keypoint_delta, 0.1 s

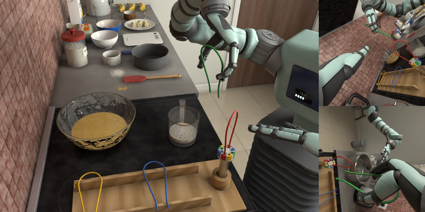R 116 297 544, -38 88 -27, 61 2 -79, 49, tips 12 8 105, 17 70 106, 3 68 105. L 226 375 337, -39 88 27, 73 47 -50, 24, tips 47 -87 62, 22 -118 84, 3 -130 85. Base. Camera 657, 0 59 81, 100 0 0

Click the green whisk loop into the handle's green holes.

R536505506499476423500471465t500503500i500496500m500500500 L500500500503502497496498502t500500500i501498497m500499499 B500500500
